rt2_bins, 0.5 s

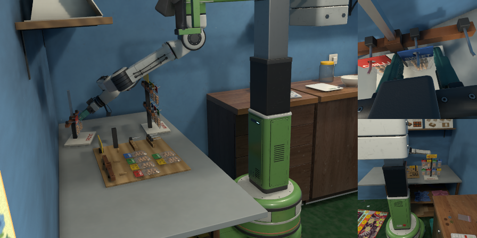R 855 -435 930, 79 -21 -57, -26 -97 0, 51. Base. Camera 899 1550 1459, -29 -91 -29, -95 31 -6

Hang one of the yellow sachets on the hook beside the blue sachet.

0 128 128 128 128 128 128 81 128 128 128
